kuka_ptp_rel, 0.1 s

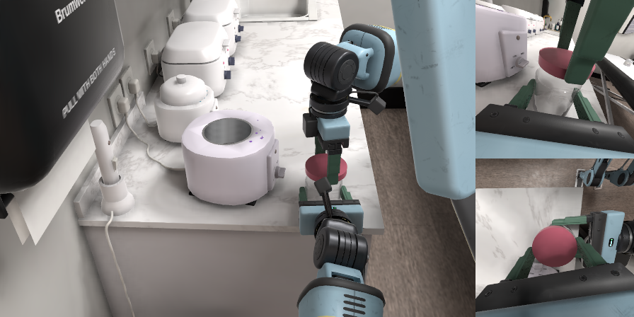R joints 28 95 19 131 106 -100 -149, 338 -395 990, 0 0 -100, -21 98 0, 80. L joints 82 -18 -81 83 -147 27 18, 342 -385 927, 9 -97 -21, -100 -9 -1, 70. Torso joints 369. Camera 394 373 1544, 12 -81 -57, -99 -11 -6

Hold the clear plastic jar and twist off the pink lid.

R: PTP_REL {A1 -0.55, A2 -4.04, A3 3.18, A4 -0.69, A5 -1.71, A6 -4.67, A7 4.06}
R: GRIP(69.7)
L: PTP_REL {A1 0.00, A2 0.12, A3 0.07, A4 0.25, A5 -0.05, A6 0.10, A7 0.04}
L: GRIP(60.3)
